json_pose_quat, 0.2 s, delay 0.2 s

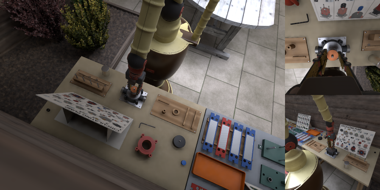R 425 -24 909, 0 0 -100, 0 -100 0, 40. Base. Camera 827 124 1756, -41 -9 -91, -39 92 8
{"arm": {"position": [0.425, -0.024, 0.909], "rotation": [0.001, 1.000, 0.002, 0.002], "gripper": 0.040}, "base": [0.000, 0.000, 0.000]}

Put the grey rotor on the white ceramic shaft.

{"arm": {"gripper": 0.052}}
